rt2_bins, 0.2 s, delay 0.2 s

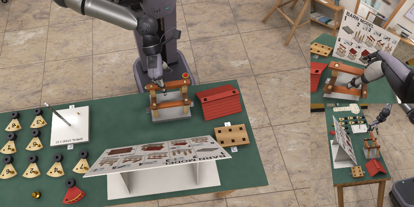R 517 -99 218, 16 34 -93, 86 -50 -3, 55, tips 13 -6 105, 13 85 105, 5 37 62, -8 34 55. Base. Camera 946 -204 958, -44 5 -90, 29 95 -9

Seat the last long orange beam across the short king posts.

0 128 128 129 124 132 100 80 128 128 128 128 128 128 128 128 128 128 128 128 128 128 128
